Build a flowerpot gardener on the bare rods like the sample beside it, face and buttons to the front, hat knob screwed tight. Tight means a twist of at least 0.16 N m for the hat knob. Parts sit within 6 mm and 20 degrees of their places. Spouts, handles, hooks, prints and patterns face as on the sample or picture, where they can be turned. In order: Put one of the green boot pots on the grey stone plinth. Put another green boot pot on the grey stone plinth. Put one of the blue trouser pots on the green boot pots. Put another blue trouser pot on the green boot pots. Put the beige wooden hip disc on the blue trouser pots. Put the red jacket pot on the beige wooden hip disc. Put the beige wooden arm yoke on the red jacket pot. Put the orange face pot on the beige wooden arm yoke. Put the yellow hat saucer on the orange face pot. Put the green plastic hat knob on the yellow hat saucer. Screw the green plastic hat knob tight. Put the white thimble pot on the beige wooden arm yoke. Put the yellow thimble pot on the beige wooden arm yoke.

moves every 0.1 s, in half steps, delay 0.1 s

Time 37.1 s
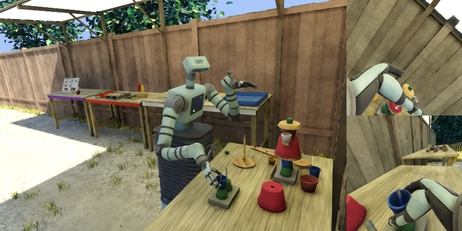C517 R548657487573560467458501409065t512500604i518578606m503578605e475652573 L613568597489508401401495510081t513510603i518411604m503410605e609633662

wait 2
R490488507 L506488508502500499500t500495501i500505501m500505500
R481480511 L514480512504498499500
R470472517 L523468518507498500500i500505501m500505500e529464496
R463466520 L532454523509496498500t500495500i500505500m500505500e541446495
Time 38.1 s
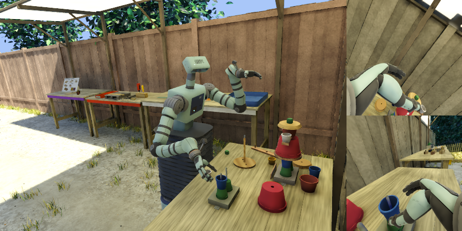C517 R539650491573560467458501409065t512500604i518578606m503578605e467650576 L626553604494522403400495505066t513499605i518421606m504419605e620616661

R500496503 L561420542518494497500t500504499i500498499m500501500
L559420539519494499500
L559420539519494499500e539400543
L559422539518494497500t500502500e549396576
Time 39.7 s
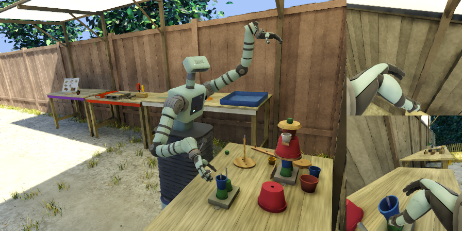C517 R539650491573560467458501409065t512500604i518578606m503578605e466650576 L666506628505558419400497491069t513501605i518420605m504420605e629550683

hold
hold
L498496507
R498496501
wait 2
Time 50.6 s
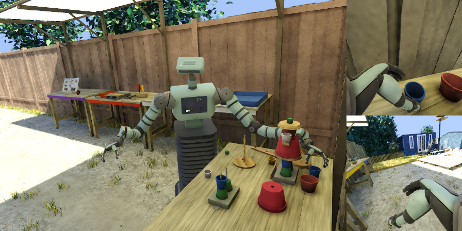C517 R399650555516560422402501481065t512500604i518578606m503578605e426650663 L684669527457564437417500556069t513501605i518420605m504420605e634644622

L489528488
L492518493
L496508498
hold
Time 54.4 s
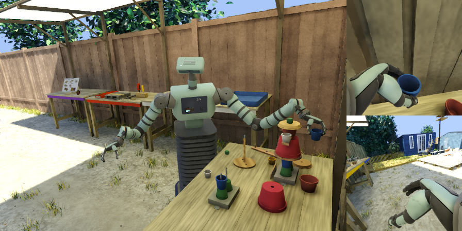C517 R399650554516560422402501481065t512500604i518578606m503578605e426650663 L687626535474573437407499538043t513491605i518435605m504436605e639637618

L462420439
L452424438500504500500
L443428440
L432434446497500500500
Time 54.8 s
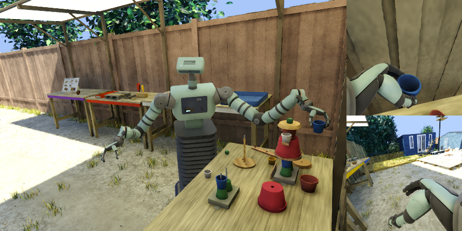C517 R399650555516560422402501481065t512500604i518578606m503578605e426650663 L678607519472574439409499541043t513491605i518435605m504436605e636620602

L424442452497498500500
L415452456498496501500
L407460462498496501500
L403466467498496501500
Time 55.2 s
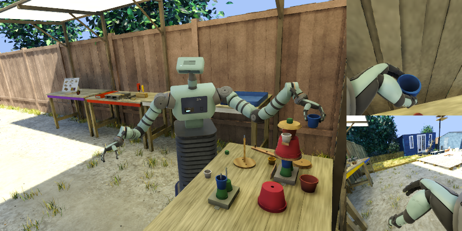C517 R399650555516560422402501481065t512500604i518578606m503578605e426650663 L663597509473573438408500540043t513491605i518435605m504436605e629615595

L400472472498494501500
L397478475497492500500
L397480475497494500500
L398480476498494501500
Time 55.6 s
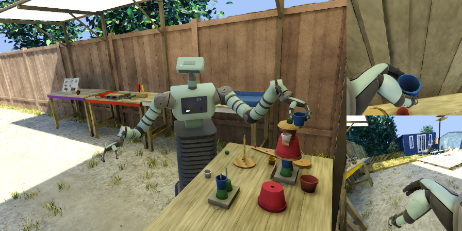C517 R399650555516560422402501481065t512500604i518578606m503578605e426650663 L641591501476572435406500535043t513491605i518435605m504436605e616613589

L397482479498492501500
L396484477498492501500e442480486
L396488480498494501500e444480489
L396498485498494501500e442486493
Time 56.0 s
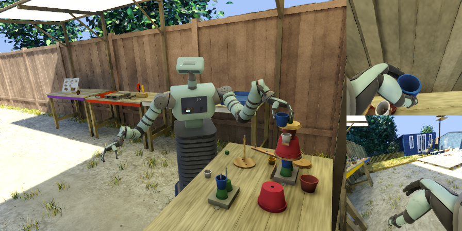C517 R398650555516560422402501481065t512500604i518578606m503578605e426650663 L618588495479571433405500530043t513491605i518435605m504436605e602610585

L396508487498494501500e443494497
L398520491497496502500
L403534497496496501500
L410548507496496501500
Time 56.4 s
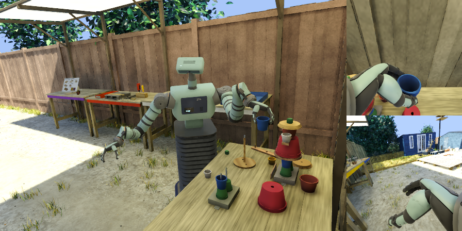C517 R398650555516560422402501481065t512500604i518578606m503578605e426650663 L592591491482570431403500525043t513491605i518435605m504436605e586610584

L418560513497498502500
L427572519497500502500
L437580522496502501500e480556530
L445584526496502501500e487558532
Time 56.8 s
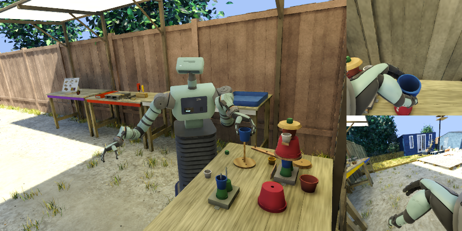C517 R398650555516560422402501481065t512500604i518578606m503578605e426650663 L574606494483568428403500524043t513491605i518435605m504436605e578621590

L446584528497500502500e489554533
L447584526497500502500e499548528
L455576523497502502500e502538523
L466564518498502501500e509528516
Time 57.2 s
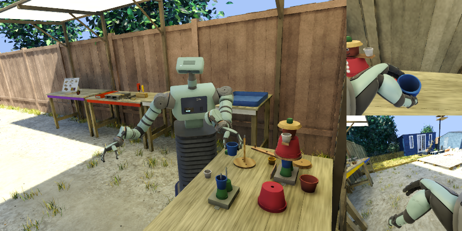C517 R398650555516560422402501481065t512500604i518578606m503578605e426650663 L562625499482565426403500524043t513491605i518435605m504436605e577632597

L478550514e513516508
L492536509
L500518503
L502506503
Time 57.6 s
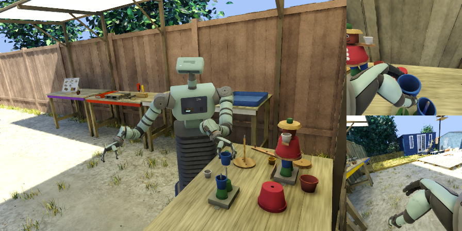C517 R398650555516560422402501481065t512500604i518578606m503578605e426650663 L558634501481565426403500524043t513491605i518435605m504436605e579635598

hold
hold
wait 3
L503496500
L503496500498500501500t502485498i499510498
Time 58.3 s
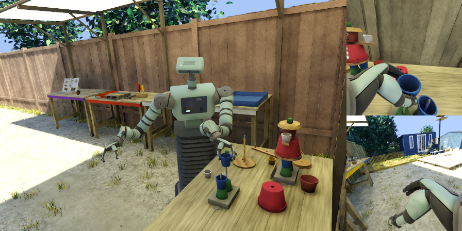C517 R398650555516560422402501481065t512500604i518578606m503578605e426650663 L558636501481565426403500525043t513491605i518435605m504436605e579635598

hold
hold
L505502504498500501500
L505510504
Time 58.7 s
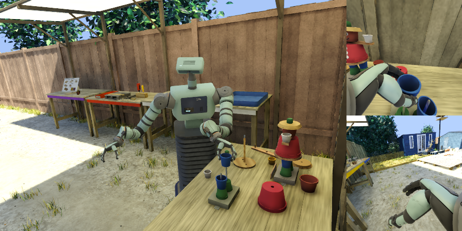C517 R398650555516560422402501481065t512500604i518578606m503578605e426650663 L558636501481564426403499525043t513491604i517435605m504436605e579636599

L502512503497500500500
L501514502
L502520503
L502528503
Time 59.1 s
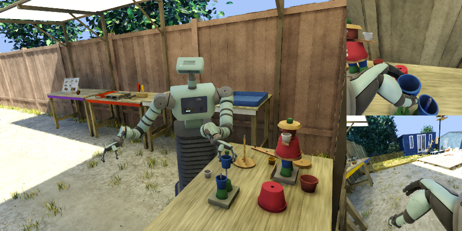C517 R398650555516560422402501481065t512500604i518578606m503578605e426650663 L558639501481563425403500525043t513491604i517435605m504436605e580637600

L501540502
L501550502
L502554503
L502548503e510506503
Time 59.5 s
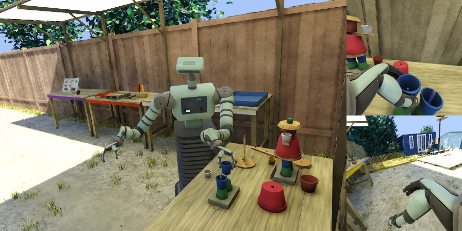C517 R398650555516560422402501481065t512500604i518578606m503578605e426650663 L558648501481563425403500524043t514491604i517435605m504436605e581639601

L502534503e508502501
L504522502t500485499
L502510503
hold
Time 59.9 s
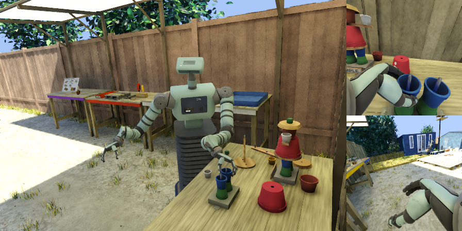C517 R398650555516560422402501481065t512500604i518578606m503578605e426650663 L558657501481563425403500524043t513491604i517435605m504436605e582641602

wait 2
Lt500492499i500505499m500502499
Lt500500499i500500501m500501500
Lt500501500i500499500m500499500
Lt500501500i500498500m500498500
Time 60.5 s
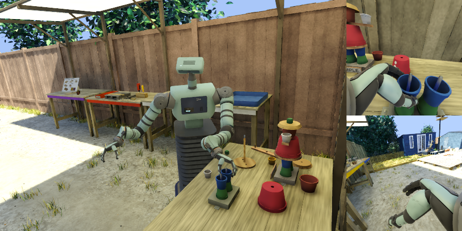C517 R398650555516560422402501481065t512500604i518578606m503578605e426650663 L558657501481563425403500525045t513493604i517435606m503436605e582641603

L501496502t500502500m500497500
Lt500502500i500497500m500497500
Lt500507500i500491500m500490500
Lt500507500i500489500m500488500
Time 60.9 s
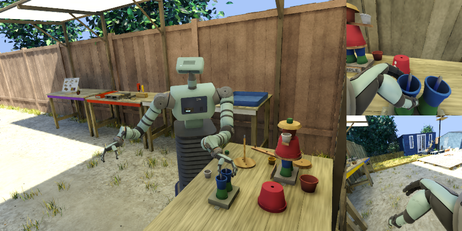C517 R398650555516560422402501481065t512500604i518578606m503578605e426650663 L558657501481563425403500525049t513494604i518433605m503433605e582641603

Lt500504500m500491500
hold
hold
hold
hold
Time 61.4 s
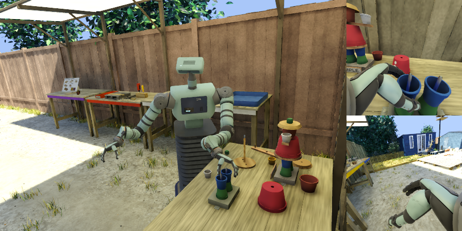C517 R398650555516560422402501481065t512500604i518578606m503578605e426650663 L558657501481563425403500525066t513500604i518422605m503422605e582641603

hold
R512496503500498500500t500507500i500495500m500494500 L504490509
R526498505497496500500t500512500i500490500m500489500 L507484520
R545500507497492500500t500513500i500489500m500488500 L511474532
R560500508497488500500t500511500i500489500m500489500 L517462540498502501500
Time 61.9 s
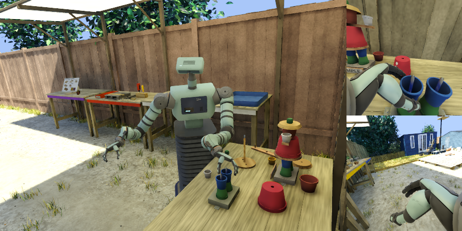C517 R402650555518559421402501479050t512508604i518571606m503570605e427651663 L559655504481563425403500525066t513500604i518422605m503422605e583642604

R578502507494484499500t500504500i500496500m500495500 L524450542497506502500
R593504508493482498500t500503500i500495500m500496500e524514522 L529438543494508502500e529524523
R600504511493480498500t500499500i500498500m500499500 L537428540490512503500e540520517
R603504511493478498500t500504499i500495499m500498499 L543420535486516505500e548516514
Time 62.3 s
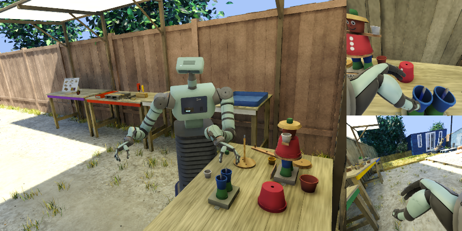C517 R423652557529555422406501466035t513515604i518563606m503562605e433655669 L565642514475559424405499531066t513500604i518422605m503422605e589650611

R604506510493478498500t500501500i500498500m500499500 L549416533485518506500e554510510
R604504510493478498500t500503500i500497500m500499500 L549414533485518506500e560500503
R606506511495478496500t501507499i500495499m500497500 L548414532486518505500e556496501
R606506511495478496500t500500501i500501500m500500501 L547414533486518505500e547494500
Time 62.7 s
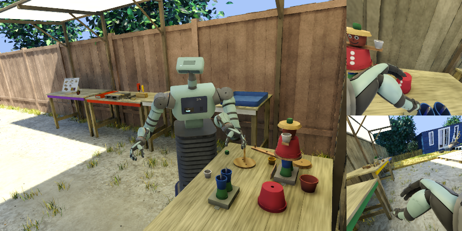C517 R446653559542551425413501451028t513519604i518559605m503561605e440659673 L575623521461550422410499544066t513500604i518422605m503422605e601651612

R604506510495478496500t500498500m500501500 L548416532486518508500e544492499
R603506508494478495500 L548416532486518508500e542490496
R602504509494478495500 L548416532486518508500e540486493
R603506511495478496500 L545416531487518510500e537482490
